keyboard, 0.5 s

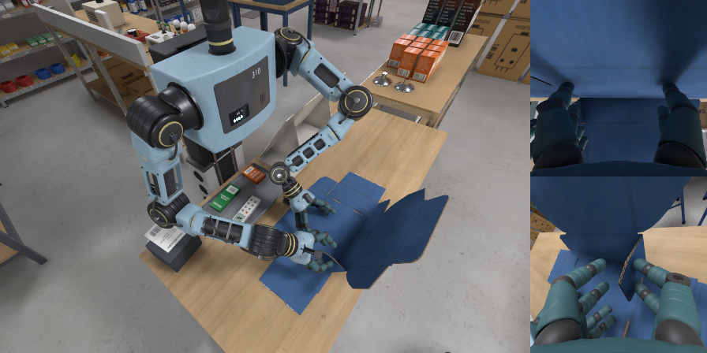R 136 690 319, 78 62 13, -27 51 -82, 35, tips 19 -24 131, 19 27 131, -19 28 130, -19 -22 131. L 138 739 440, 57 66 -49, 65 0 76, 112, tips 19 66 131, 19 -67 131, -19 -66 131, -19 66 131. Base. Camera 1566, -4 74 67, 100 6 0

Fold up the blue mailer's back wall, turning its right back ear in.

R> d29 r4 w8 i15 e21 j5 z10 thumb 0 -4 0 index 0 3 0 middle 0 1 1 ring 0 -5 0 L> x10
